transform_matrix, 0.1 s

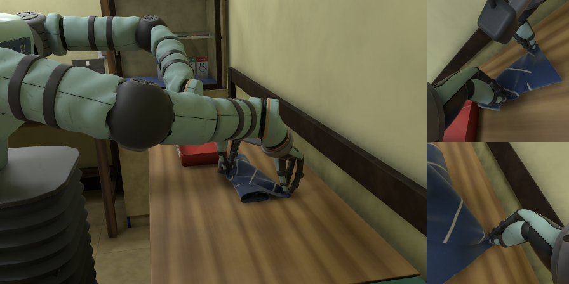R 655 -94 820, 0 0 -100, 87 50 0, 0, tips 12 32 105, 20 38 104, 4 40 106. L 539 -9 847, 0 0 -100, -90 -43 0, 0, tips 12 -32 105, 19 -39 105, 2 -39 106. Base. Camera 389 -828 1191, 13 94 -32, 99 -15 -3
right matrix: -0.500 0.866 0.000 0.655 0.866 0.500 -0.003 -0.094 -0.003 -0.002 -1.000 0.820; gripper: 0.000; thumb: 0.012 0.032 0.105; index: 0.020 0.038 0.104; middle: 0.004 0.040 0.106
left matrix: 0.431 -0.902 0.002 0.539 -0.902 -0.431 0.001 -0.009 0.000 -0.002 -1.000 0.847; gripper: 0.000; thumb: 0.012 -0.032 0.105; index: 0.019 -0.039 0.105; middle: 0.002 -0.039 0.106
base: 0.000 0.000 0.000

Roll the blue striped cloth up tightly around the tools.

right matrix: -0.500 0.866 0.000 0.655 0.866 0.500 -0.004 -0.094 -0.003 -0.002 -1.000 0.820; thumb: 0.014 0.050 0.098; index: 0.016 0.029 0.100; middle: 0.004 0.033 0.102
left matrix: 0.292 -0.956 0.004 0.554 -0.956 -0.292 -0.003 0.000 0.004 -0.003 -1.000 0.864; thumb: 0.014 -0.050 0.098; index: 0.017 -0.031 0.100; middle: 0.004 -0.033 0.102
